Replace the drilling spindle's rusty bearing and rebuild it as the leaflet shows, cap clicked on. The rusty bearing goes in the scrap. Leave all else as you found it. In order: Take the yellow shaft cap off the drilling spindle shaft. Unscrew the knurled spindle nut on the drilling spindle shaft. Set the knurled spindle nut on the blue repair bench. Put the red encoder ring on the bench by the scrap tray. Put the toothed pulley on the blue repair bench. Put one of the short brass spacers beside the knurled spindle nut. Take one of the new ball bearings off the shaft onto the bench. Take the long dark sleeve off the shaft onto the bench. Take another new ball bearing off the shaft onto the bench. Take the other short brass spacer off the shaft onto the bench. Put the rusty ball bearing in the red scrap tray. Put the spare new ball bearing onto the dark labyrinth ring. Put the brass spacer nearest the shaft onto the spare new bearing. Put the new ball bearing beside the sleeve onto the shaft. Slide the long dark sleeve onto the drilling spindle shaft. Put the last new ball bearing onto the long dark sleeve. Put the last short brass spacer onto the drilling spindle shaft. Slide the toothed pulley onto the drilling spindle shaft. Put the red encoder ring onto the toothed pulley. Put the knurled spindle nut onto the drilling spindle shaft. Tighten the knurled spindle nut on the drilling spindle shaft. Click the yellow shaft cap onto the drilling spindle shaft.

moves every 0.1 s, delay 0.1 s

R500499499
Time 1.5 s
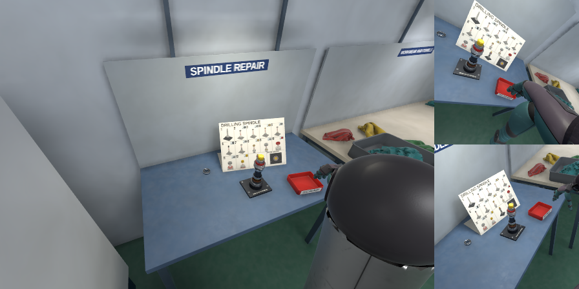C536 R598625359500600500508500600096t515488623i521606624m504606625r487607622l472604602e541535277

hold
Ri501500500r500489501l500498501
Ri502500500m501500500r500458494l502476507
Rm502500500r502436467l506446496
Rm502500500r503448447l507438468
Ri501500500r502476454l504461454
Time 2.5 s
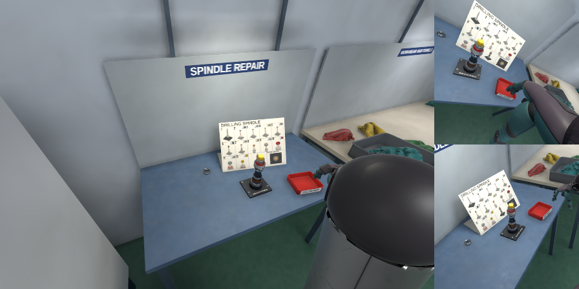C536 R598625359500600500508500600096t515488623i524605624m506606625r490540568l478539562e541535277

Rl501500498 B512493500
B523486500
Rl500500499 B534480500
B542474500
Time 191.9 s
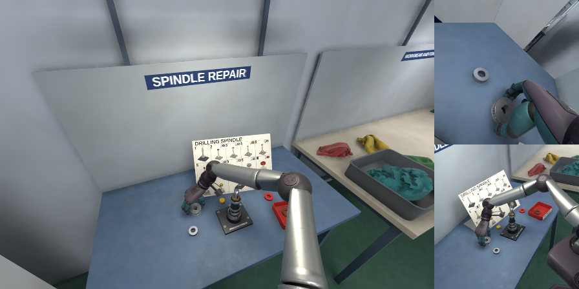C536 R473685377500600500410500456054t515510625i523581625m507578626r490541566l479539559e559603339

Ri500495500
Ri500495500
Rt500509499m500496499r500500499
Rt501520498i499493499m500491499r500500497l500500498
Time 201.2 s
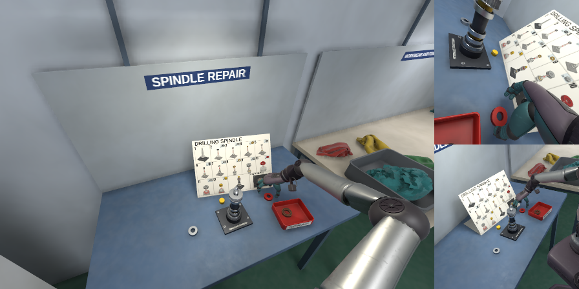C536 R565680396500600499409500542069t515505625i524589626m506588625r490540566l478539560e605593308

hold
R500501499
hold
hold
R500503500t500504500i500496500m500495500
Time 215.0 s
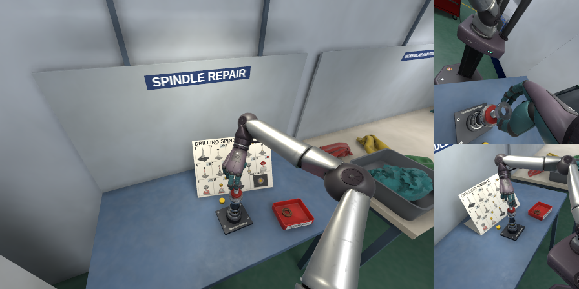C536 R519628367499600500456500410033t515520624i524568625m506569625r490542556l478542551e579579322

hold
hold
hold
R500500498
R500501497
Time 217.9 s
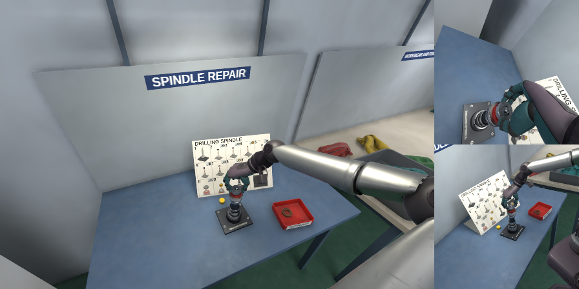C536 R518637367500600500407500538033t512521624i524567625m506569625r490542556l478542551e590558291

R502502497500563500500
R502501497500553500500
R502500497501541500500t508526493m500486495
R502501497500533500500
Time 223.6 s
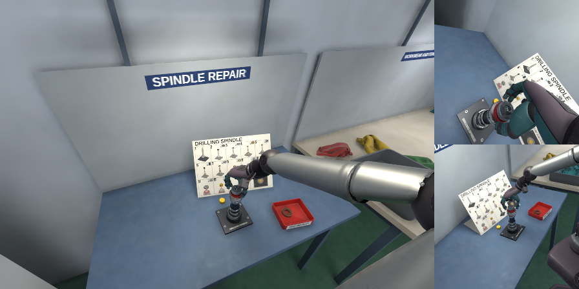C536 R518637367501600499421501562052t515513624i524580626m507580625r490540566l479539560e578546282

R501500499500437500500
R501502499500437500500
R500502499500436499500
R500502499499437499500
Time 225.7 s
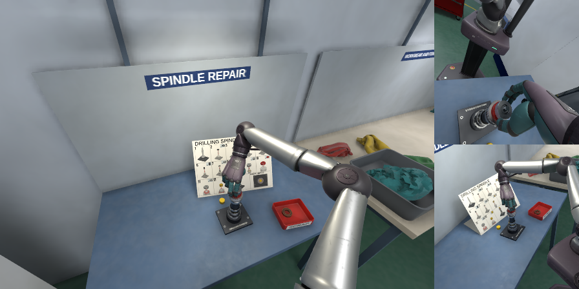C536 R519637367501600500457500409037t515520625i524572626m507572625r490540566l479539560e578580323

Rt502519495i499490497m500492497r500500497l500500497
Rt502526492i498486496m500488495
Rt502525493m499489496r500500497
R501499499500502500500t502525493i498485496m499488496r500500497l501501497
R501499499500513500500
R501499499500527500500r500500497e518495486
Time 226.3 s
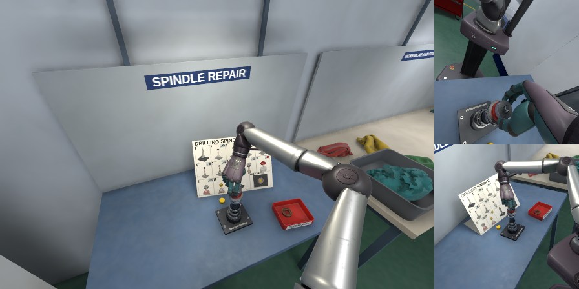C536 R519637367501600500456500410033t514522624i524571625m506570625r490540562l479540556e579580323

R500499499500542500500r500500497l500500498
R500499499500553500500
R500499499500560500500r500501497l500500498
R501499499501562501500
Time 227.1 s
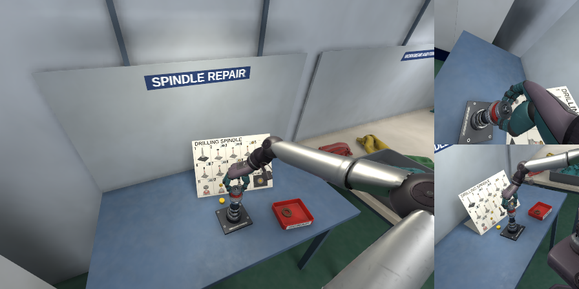C536 R519637368501600499402501519033t514522624i524570625m506570625r490541557l479541552e590561297

R500499498501564500500r499501499l500501499
R500500498501561500500
R500500498501551500500
R500499498501541500500
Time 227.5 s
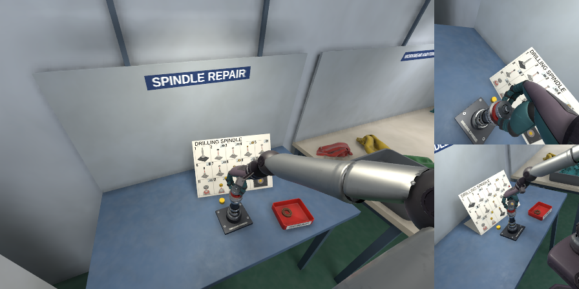C536 R519638368500600498443501582033t513522624i524570625m506570625r490542556l478542551e570541280

R500499498501533500500
R500499498501530499500
R499499498500530499500
R499499498500531499500
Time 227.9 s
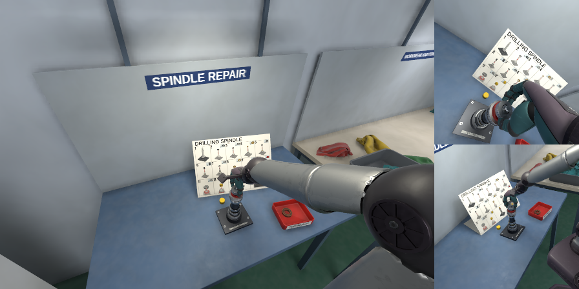C536 R519638368499600499482501598033t513522624i524570625m506570625r489542556l478542551e548534273

R499499498500532500500t506526493r500501500
R500499498501533499500e487501503
R500499499501540499500
R499499499500550499500
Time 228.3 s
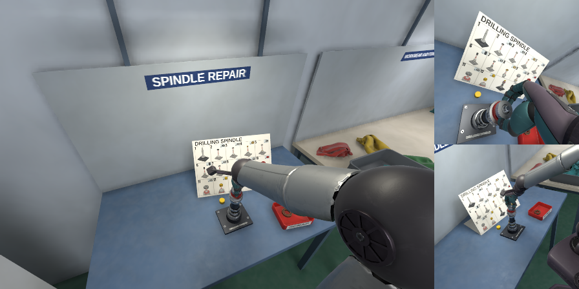C536 R519637368498600499517501599033t513522624i524570625m506570625r490543556l478542551e540534271

R499499499500557499500
R499499499500561499500
R499499499500563499500
R499499499500564499500
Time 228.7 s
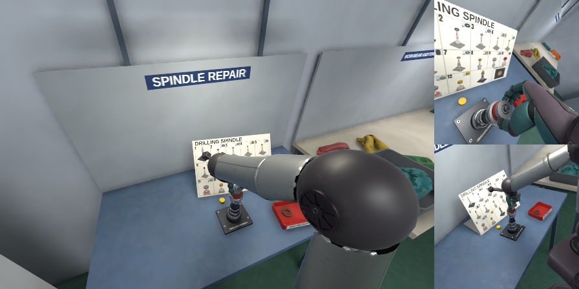C536 R519637368498600500580501560033t514522624i524570625m506570625r490543556l478542551e535536281

R499499499499563499500
R499499500499563499500
R499499500499562499500
R499499500499560499500
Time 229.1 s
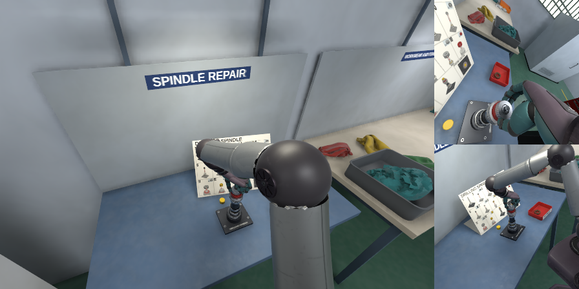C536 R519637368499600501599501486033t514522624i524570625m506570625r490543556l478542551e526543296

R499499500499552500500
R500498500500543500500e500517524
R500498499500528500500
hold
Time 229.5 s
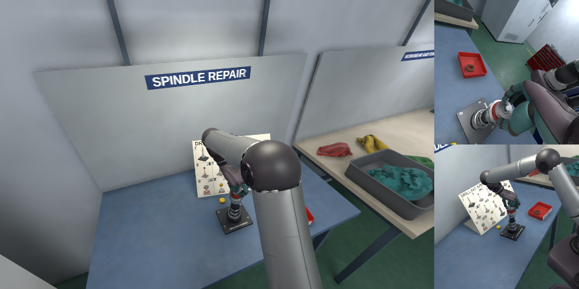C536 R519637367500600501572500431033t514522624i524571625m506570625r490543556l478542551e523551307

hold
hold
Rt505523494i498486497m500489497
Rt502511498i499494499m500495499
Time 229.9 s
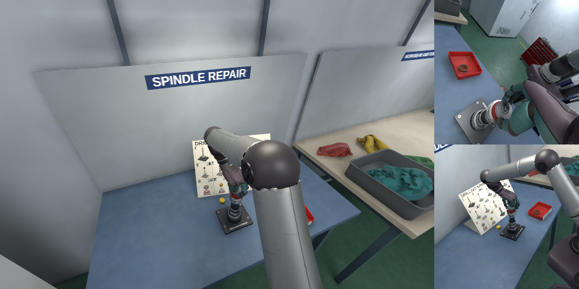C536 R519637367501600501567500426033t515522624i524571625m506570625r490543556l478542551e524552308

Rt500499500i500501500m500501500
Rt499497500i500502500m500502500
Rt500495500i500504500m500504500
R501499499500497500500t500491500i500508500m500509500r500499502l500499501
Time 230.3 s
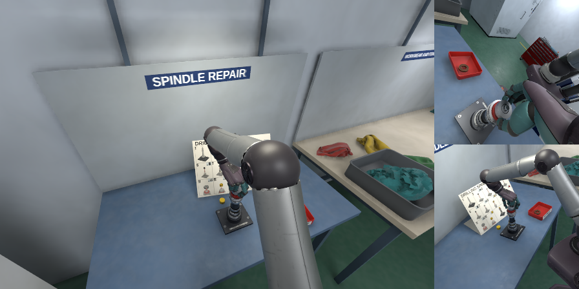C536 R519637367501600501567500426038t515520624i524574626m506573625r490543556l478542551e524552308

R501500499500487500500t500493500m500509500r500498506l501498505
R501500499500473500500t500496500i500504500m500505500r500499504l500498504
R501499499500458500500r500497504l501498504
R500499498500447500500i500499500r500498504l501499504
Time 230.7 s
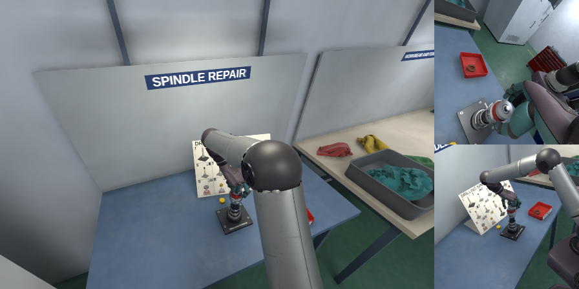C536 R519637368500600501581500442052t515513624i524581626m506581626r490541560l478540555e523551306

R500499498500441500500t500501500l501499504
R501499498500438500500l500500503
R501499499500437500500r500500502
R501499499500437500500r500501501
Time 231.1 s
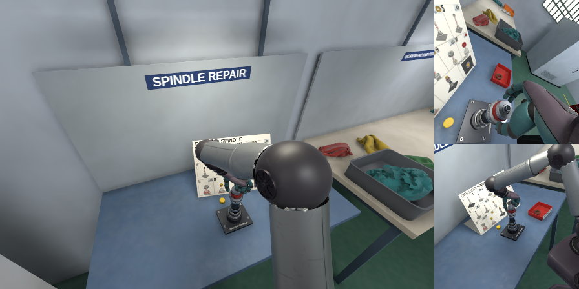C536 R519637368499600500600501501051t515514624i524580626m506580626r490539564l479539559e526543295

R501499499501437500500r500501501
R500499498501438500500r500501501
R501499498501441500500
R501499498500446500500
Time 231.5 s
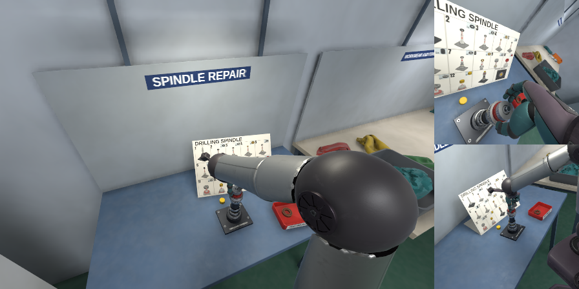C536 R519637368500600499564501577051t515514624i524580626m506580626r490540566l478539559e534536280

R501499498500452501500
R501499499501460501500
R501498499501466501500
R502499500501469501500
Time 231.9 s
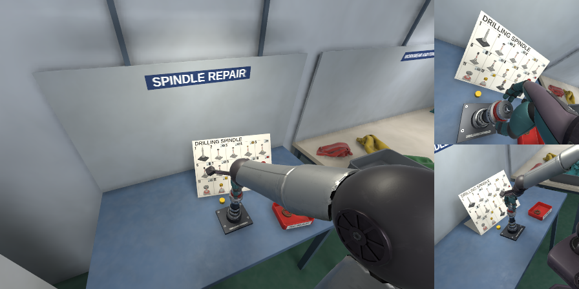C536 R519637367500600499511501599051t515514624i524580626m506580626r490540566l478539559e540534272

R502499500501469501500e526502504
R502499500501469501500
R502498500501469501500
R501498500500468501500
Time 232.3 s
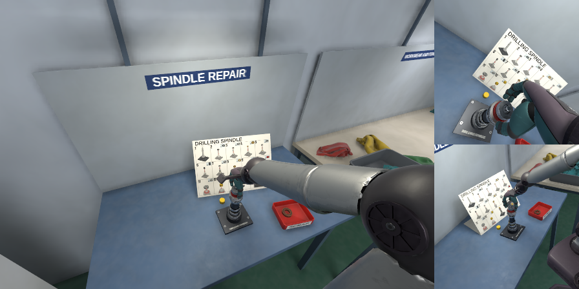C536 R519637368500600499473501596051t515514624i524580626m506580626r490540566l478539559e548534272

R500499500500463500500
R500499499500453501500e576531528
R501499499500444501500
R502498500501439501500
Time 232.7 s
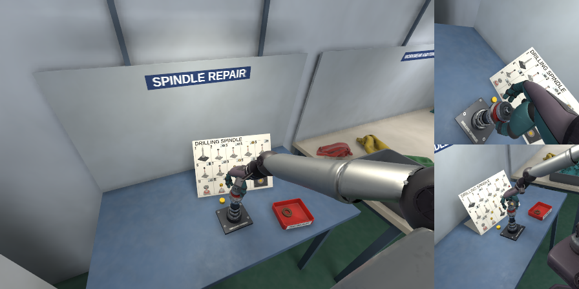C536 R519637367501600498430502572051t515514624i524580626m506580626r490540566l478539559e567540279

R502498500501437501500
R501500499500437501500
R501501499499437500500
R500502499499437499500
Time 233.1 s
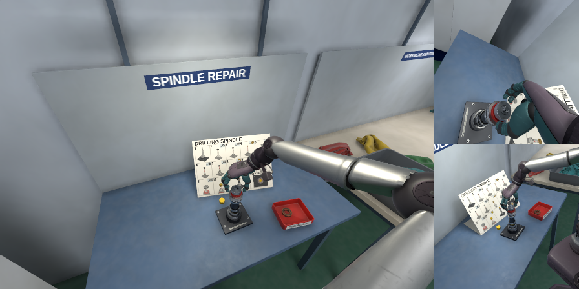C536 R519637368500600500400500503051t515514624i524580626m506580626r490540566l478539559e589559295

R500502499500437499500
R499501498500439499500
R500501498499445499500
R500501498499454498500
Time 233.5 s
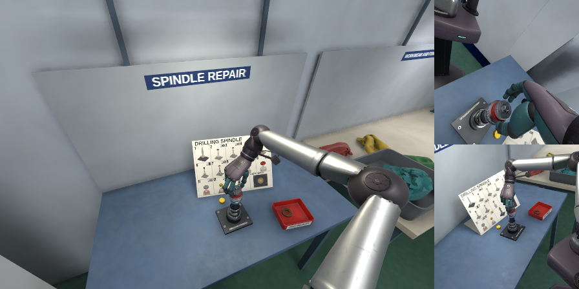C536 R519637367499600501426500433051t515514624i524580626m506580626r490540566l478539559e586574313

R500501499499467498500
R499501499500481498500
hold
hold
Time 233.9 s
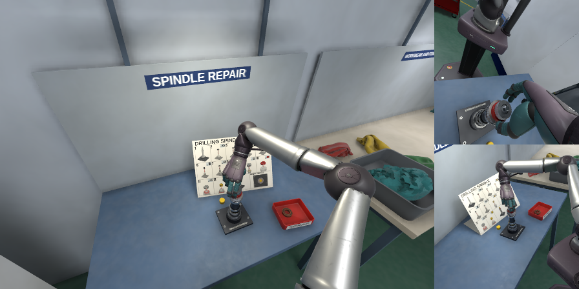C536 R519637367500600500456500410051t515514624i524580626m506580626r490540566l478539559e579578322

hold
R501500499t500505500i500495500m501495500
R502500498499499500500
Ri500495500m500495500
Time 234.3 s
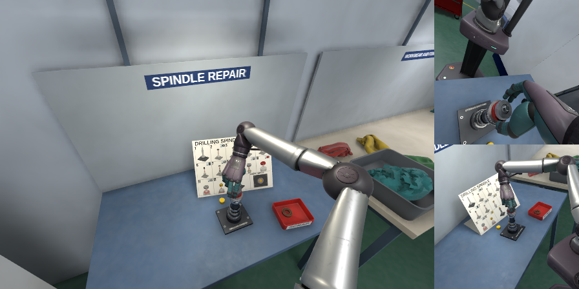C536 R519637367501600500456500410047t515516625i524578626m506578626r490540566l478539559e578578323

Rt500504500i500494500m500494500
Rt500504500i500494500m500495500
R500499499t500504500i500494500m500494500
Rt501500500i500498500m500499500
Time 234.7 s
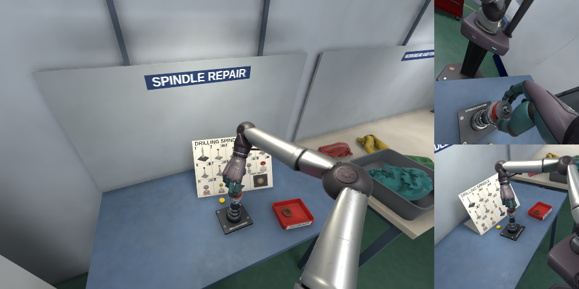C536 R519637367500600499457500410037t515519625i524572626m506572626r490540566l478539559e578579323

Rt501510498i499494498m500495498r500500499l501500499
Rt502520495i499490497m499491496r500500497l501500497
R501499499500502500500t502527492i498486496m499488495
R501499499500513500500r500500497
R500499499501527500500t502526493i498485497m500487496r500500497l501501498e518494486
R500499499501542500500t502525493l501501498
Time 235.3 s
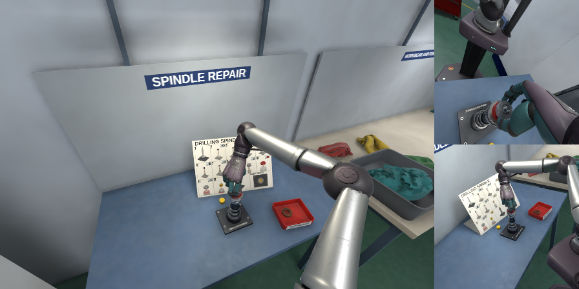C536 R519637367501600499453499412033t515522624i524570625m506571625r490540563l479539557e579578322

R500499499501553500500r500500497l501501498
R500499499500560500500t501518495i499489497m500491497r500500497l500500498
R501499499500563501500t501521495m499490497l500500498
R501499500500563501500t502523494i498488497m499489497r500501497l500500498
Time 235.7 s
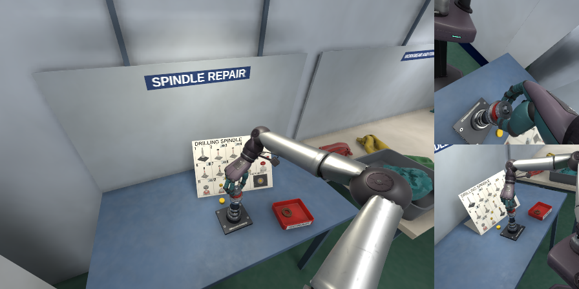C536 R519638367501600499412501453033t515521624i524570626m507570625r490540560l479540554e588571311

R501499500501563501500t503527493i498487497m499487496l500501498
R501499500501563500500t504526493
R501499499501564500500t503523494i498488497m500489496r500501499
R500500499501563499500t503525493i498487496m500488496l500501499
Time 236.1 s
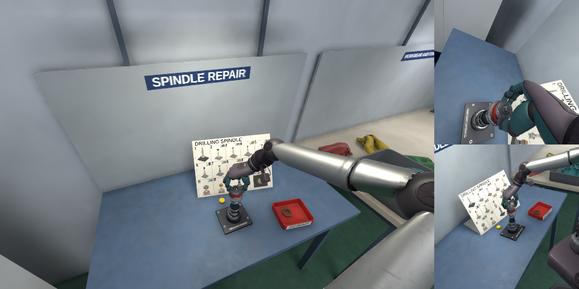C536 R519638367500600499404500530033t514521624i525569626m506570625r490541557l479541552e587555291

R501500499500561499500t503526493m500487496r500501499
R501499499501551499500r499501499
R501499499501540500500t504526493r499501499
R501499499501532500500
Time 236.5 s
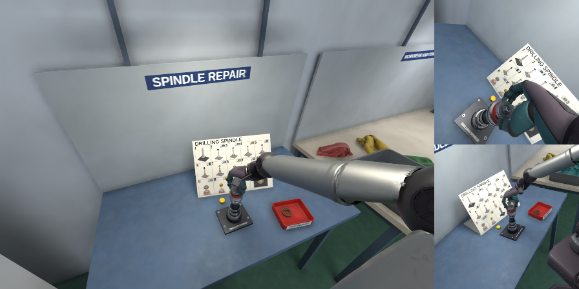C535 R519638368500600499450501586033t514521624i525569625m507570625r490542556l478542551e561538277

R501499498500529500500t504524494i498488497m499489496
R501499498500529500500t504521495i498489498m499490497r500501500
R501499498500530500500t504520496i498490498
R501499498500531499500t504522494i497488497m499489496
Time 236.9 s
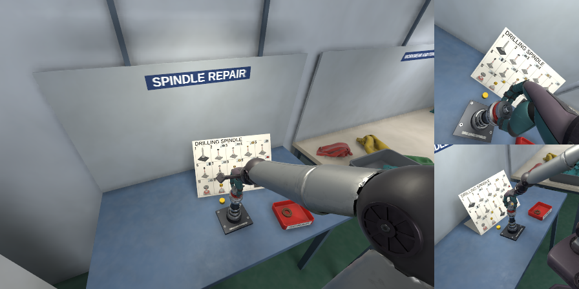C536 R519638368499600499486500599033t514521624i525569625m506571625r490543556l478542551e545534272

R501499498500531499500t504525493i497486496m499488496
R501499499500537499500t503525493m500487496e488502509
R501499499500546499500
R501499499500555499500
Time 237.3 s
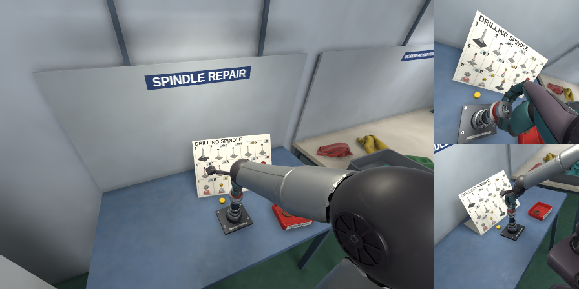C536 R519637367498600500525501597033t515522624i523570626m506571625r490543556l478542551e538534272

R501499499500561499500
R501499499500563499500
R501499498499563499500
R501499498499563499500
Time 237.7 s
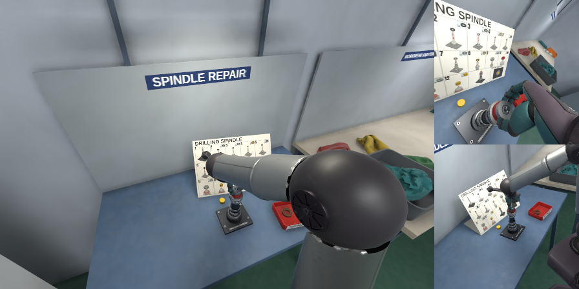C536 R519637368499600501583500556033t515522624i523570626m507570625r490543556l478542551e532537283

R501499498499563500500
R501499498499563500500
R500499498499561500500e490526540
R500499498499555500500
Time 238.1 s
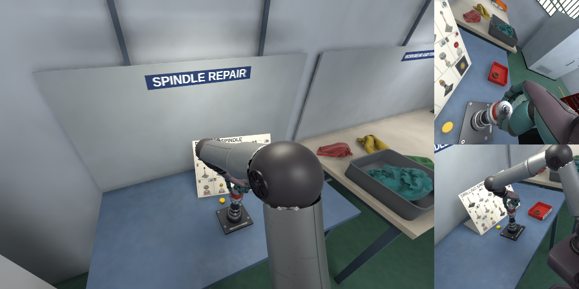C536 R520637367500600501598500481033t515521624i523570626m507570625r490543556l478542551e524545297

R500499498500545500500
R500499499500532500500t502523494i499487497m499489496
R500499499500518501500t501518496i499490498m499491497
hold
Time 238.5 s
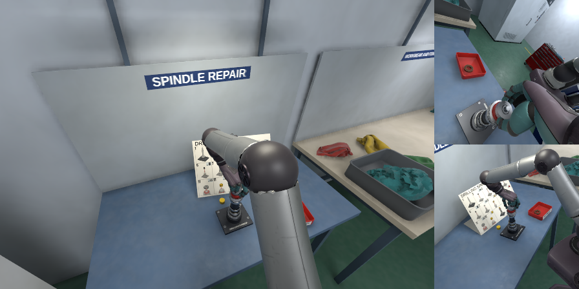C536 R519637367501600501571500430033t516522624i524570626m507570626r490543556l478542551e522552307

hold
Rt501521495i498488497m500489497
Rt501523494i498487497m500488496
R500499499500499500500t500513497i499493498m500493498
Rt500501500i500499500m500499500
R500499498500498500500t500498500i500502500m500502500
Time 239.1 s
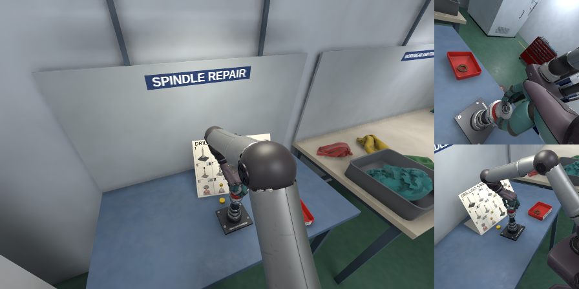C536 R519637367501600500566500425034t516522624i524570626m506571626r490543556l478542551e522553308

Rt500496500i500504500m500504500
Rt500492499i500510499m499509499r500499502l500499501
Rt499492499i499510499m500508499r500498503l500498504
R502499500500494500500t500496500i499506500m500505500r500498507l501498506
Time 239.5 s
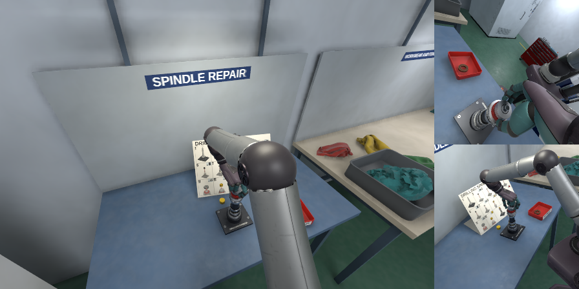C536 R519637367501600500567500426043t516517624i524575626m506575626r490543556l478542551e522552308

R502499500500482500500i500501500r500500505l500500504
R501499499500467500500r500499503l500500502
R501499498500453500500t500501500r500500502l500500502
R501499498501444500500i500499500r500500502
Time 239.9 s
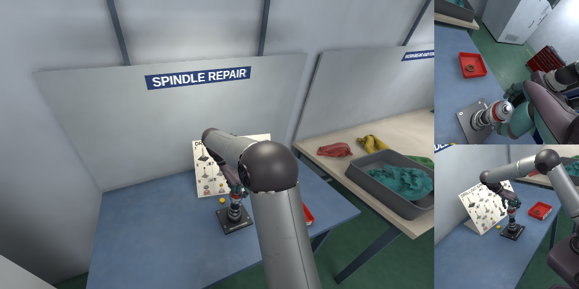C536 R519637367501600500580500440053t515513624i524581625m506580626r490541562l478540556e522550305

R501499499501439500500r500500502
R501499499500438500500r500500502l501500502e520476461
R500499499500437500500
R501499499500437500500r500499501
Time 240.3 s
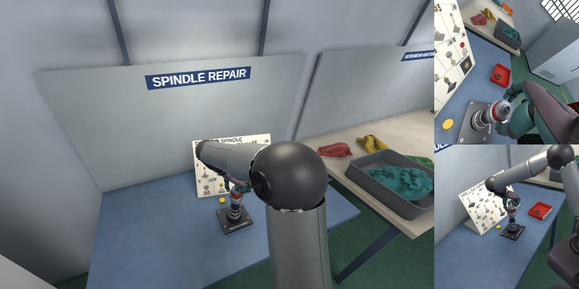C536 R519637368500600500600500508051t515514624i524580625m506580626r490541565l478540558e526542293

R500499498501437500500r500499501l500499501
R501499498501439500500
R501499498501443500500
R501499498501448501500
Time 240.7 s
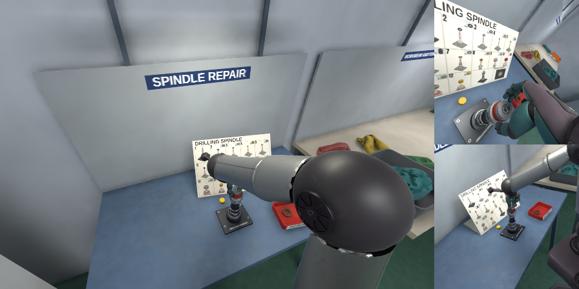C536 R519637368500600500572500569051t515514624i524580625m506580626r490540566l479539560e534536278

R501499499501456501500
R502498499501463501500
R502498500501468501500
R502498500501470501500
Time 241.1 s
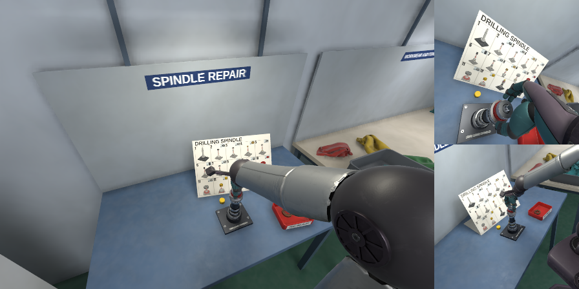C536 R519638367500600499513501599051t515514624i524580625m506580626r490540566l478539560e540534271

R502499500500470500500
R502500500500470500500
R501500500501469500500e541507512
R501499500501469501500
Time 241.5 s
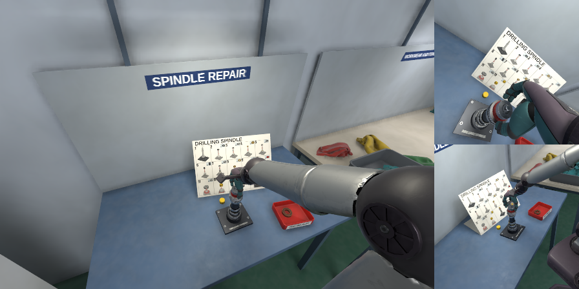C536 R519638367500600499476501597051t515514624i524580625m506580626r490540566l478539560e547534272

R501499499500462501500
R501498499500451501500
R501498500500442501500
R502498500501438501500
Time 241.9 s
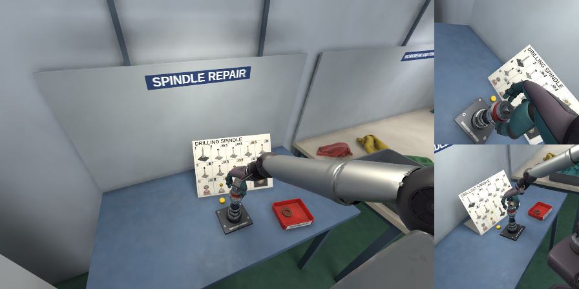C536 R519638367500600499434501576051t515514624i524580625m506580626r490540566l478539560e567540279

R502499500500437501500
R501500499500437500500
R501501499500437500500
R500502499500437500500
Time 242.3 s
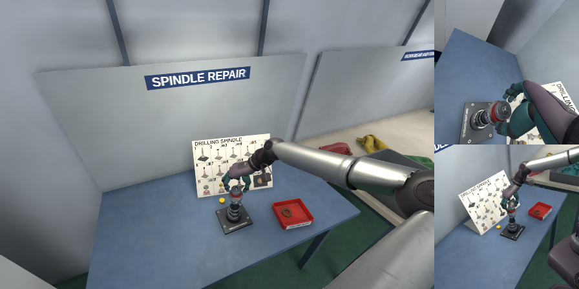C536 R519637368500600500400500509051t515514624i524580625m506580626r490540566l478539560e587558295

R500502499499438499500
R500502499499440498500
R500501498499446498500
R500501498499456498500
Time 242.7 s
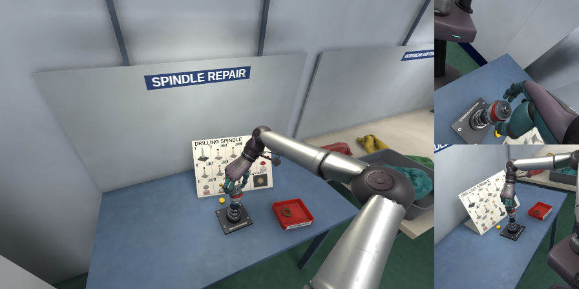C536 R519637367499600500422499437051t515514624i524580625m506580626r490540566l478539560e585572314

R500501498499470498500
R500501499500484498500
hold
hold
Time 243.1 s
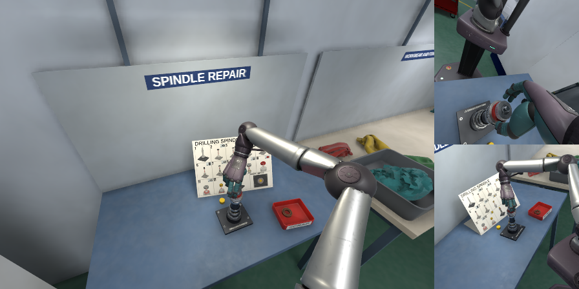C536 R519637367500600500455500411051t515514624i524580625m506580626r490540566l478539560e578577322

hold
Rt500505500i500495500m500494500
R500500499500499500500
Ri500495500m500494500
